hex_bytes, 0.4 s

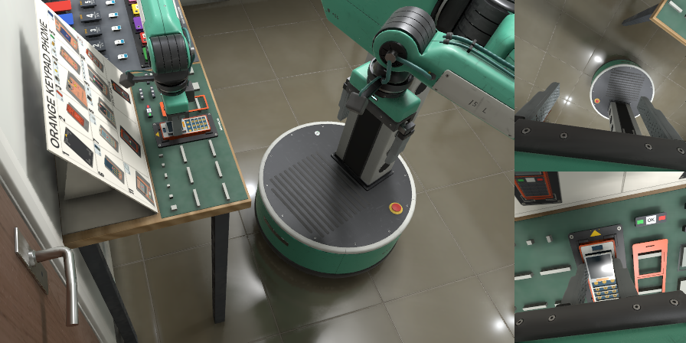R -131 860 756, -1 100 1, -30 -1 95, 35. L 239 642 559, 0 100 0, -61 0 79, 110. Base. Camera 893, 6 81 59, 100 -7 0

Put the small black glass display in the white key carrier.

8037FD814800800800B277FC8037FE800800800000800800800
